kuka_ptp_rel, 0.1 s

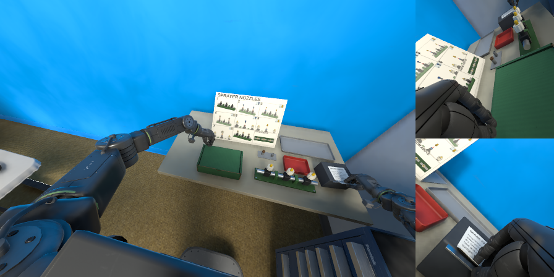R joints 21 61 -32 56 -53 22 113, 552 -549 94, 34 3 -94, 93 9 35, 3, tips 12 31 105, 18 46 106, 4 46 106, -10 43 103, -24 43 92. L joints 62 30 -78 59 106 -44 -49, 617 116 119, -1 -12 -99, -49 86 -10, 0, tips 12 -35 104, 18 -42 105, 4 -42 105, -11 -42 102, -23 -44 92. Torso joints 831. Base. Camera 133 16 701, 66 15 -73, 22 -98 0

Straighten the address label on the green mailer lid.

R: PTP_REL {A1 0.11, A2 -0.10, A3 -0.01, A4 -0.19, A5 -0.03, A6 0.10, A7 -0.07}
R: GRIP(0.0)
L: PTP_REL {A1 0.01, A2 -0.09, A3 0.01, A4 -0.15, A5 0.02, A6 -0.04, A7 -0.05}
